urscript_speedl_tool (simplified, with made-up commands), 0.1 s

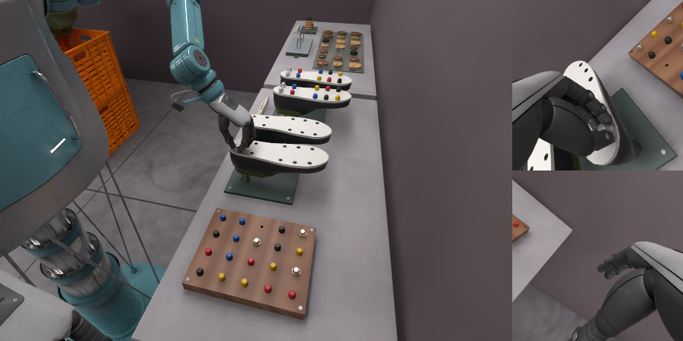R -199 346 96, 0 100 0, 94 0 -34, 96, tips 15 -12 123, 21 106 124, 4 106 125. L -56 464 597, 0 100 0, -97 -1 25, 7, tips 15 -35 124, 25 -56 125, 6 -59 125. Base. Camera 586, -1 68 73, 100 1 0

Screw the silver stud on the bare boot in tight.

right: speedl(in_tool([0.000, 0.000, 0.000, 0.00, 0.00, 0.00]), a=5)
right: rq_move(0)
right: set_thumb([0.000, 0.000, 0.000])
right: set_index([0.000, 0.000, 0.000])
right: set_middle([0.000, 0.000, 0.000])
left: speedl(in_tool([0.007, 0.010, 0.000, -0.05, 0.00, 1.32]), a=5)
left: rq_move(255)
left: set_thumb([0.000, 0.000, 0.000])
left: set_index([0.000, 0.000, 0.000])
left: set_middle([0.000, 0.000, 0.000])
set_base([0.000, 0.000, 0.00])
